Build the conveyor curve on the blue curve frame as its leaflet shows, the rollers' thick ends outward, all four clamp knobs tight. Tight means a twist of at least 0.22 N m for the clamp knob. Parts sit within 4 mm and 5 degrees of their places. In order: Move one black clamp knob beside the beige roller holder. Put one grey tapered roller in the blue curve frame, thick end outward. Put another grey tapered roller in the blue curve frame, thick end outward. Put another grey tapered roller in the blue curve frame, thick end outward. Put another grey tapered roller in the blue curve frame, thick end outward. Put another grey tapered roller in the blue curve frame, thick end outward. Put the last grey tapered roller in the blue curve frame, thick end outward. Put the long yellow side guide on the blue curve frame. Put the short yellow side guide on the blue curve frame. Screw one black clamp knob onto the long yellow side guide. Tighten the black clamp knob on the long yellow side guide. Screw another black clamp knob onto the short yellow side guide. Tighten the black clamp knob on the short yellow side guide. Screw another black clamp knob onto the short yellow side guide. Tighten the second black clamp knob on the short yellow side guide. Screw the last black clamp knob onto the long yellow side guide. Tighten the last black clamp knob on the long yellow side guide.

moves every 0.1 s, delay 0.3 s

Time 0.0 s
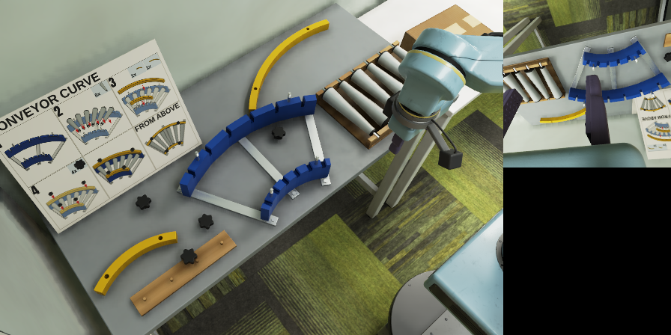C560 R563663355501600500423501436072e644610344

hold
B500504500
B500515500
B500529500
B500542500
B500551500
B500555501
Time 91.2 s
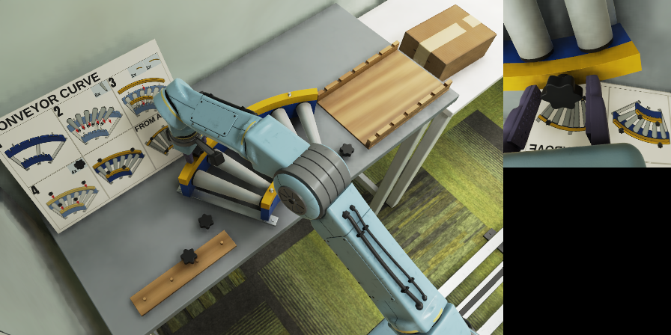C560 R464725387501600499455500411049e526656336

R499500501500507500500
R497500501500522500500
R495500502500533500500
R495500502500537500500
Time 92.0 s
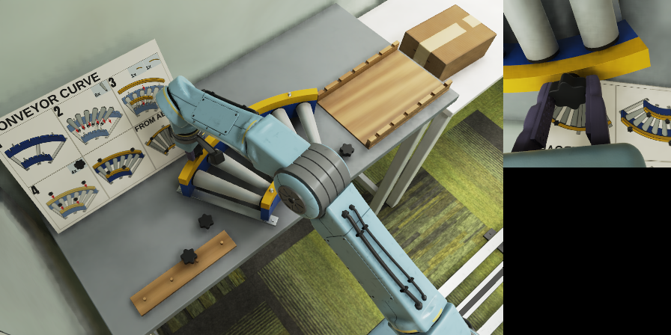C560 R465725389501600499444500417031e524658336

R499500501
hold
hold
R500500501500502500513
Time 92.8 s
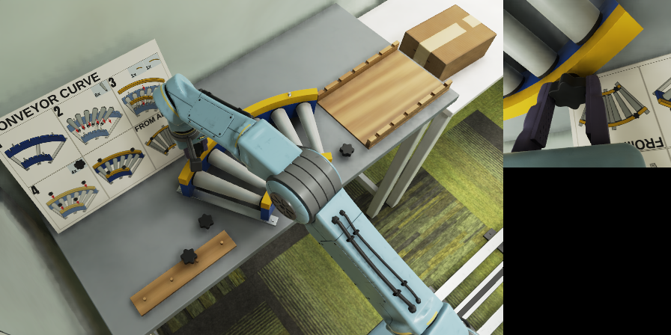C560 R464725390501600499415500447032e522660335

R498488499
R498482491500501500500
R502487473500505500500
R506496458500507500500
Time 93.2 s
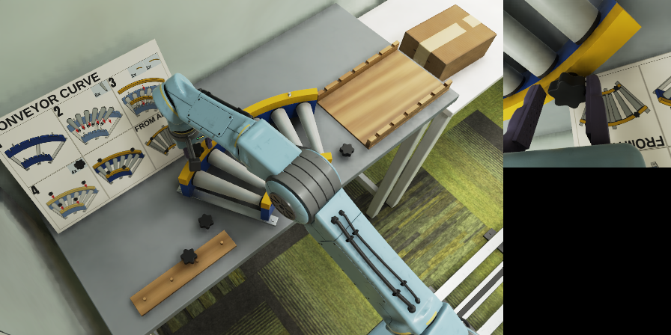C560 R463725390501600499414500449045e522660335

R508508450500508500500
R508521449500509500500e508471473
R507531452500509500500
R506535457500508500500
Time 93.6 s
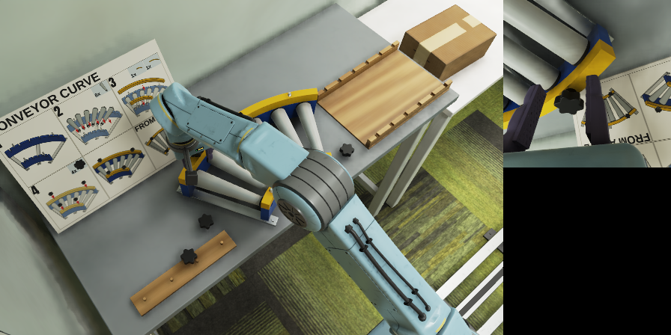C560 R465720377500600500411500455045e524650328

R504532472
R502526487499502499500
R501515496
R500505499500500500500
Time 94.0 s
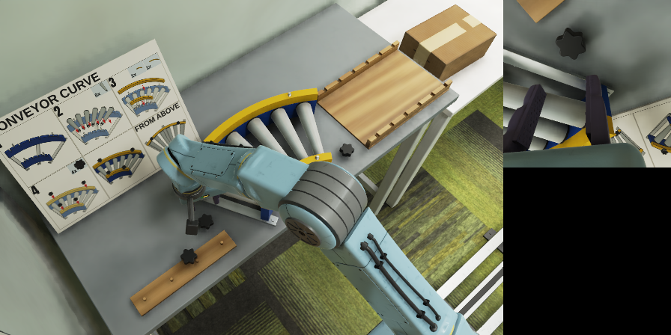C560 R468732359500600500406500466045e526641317

hold
hold
R500500500
hold
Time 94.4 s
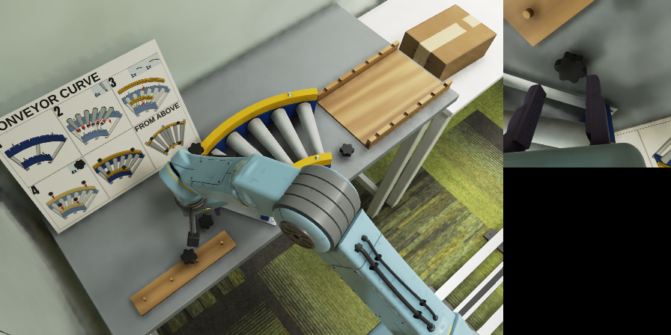C560 R469739355501600500405501467045e524642317

R500504500
R500514500
R500521500
R501523500
R501518501500500500460
R502509501500500500460
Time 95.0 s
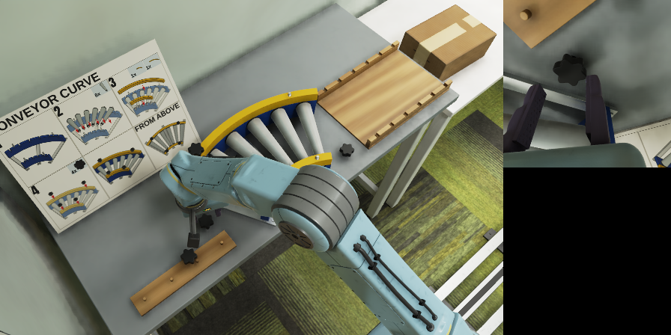C560 R469742355501600499405501467045e523643317

R502502501500500500460
R502499500500500500467
hold
hold
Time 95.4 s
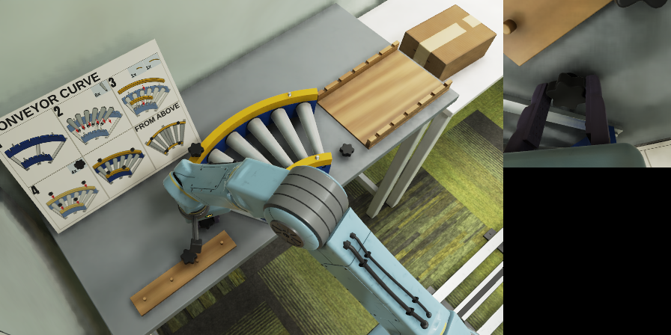C560 R469750355501600499406501467033e521647319

hold
hold
R500491500
R501480500
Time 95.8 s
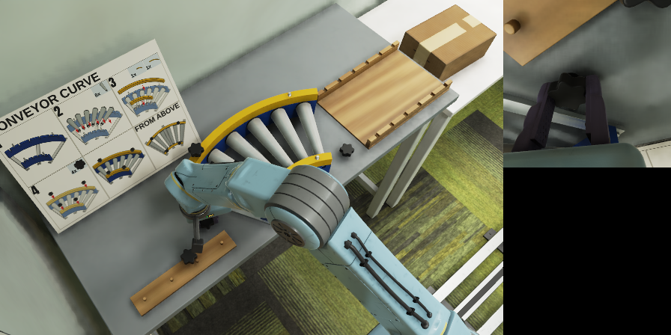C560 R470749355501600499406501467031e521647319

R507466501500497500500
R515458503500492500500
R529458506500485500500
R541463508500480500500
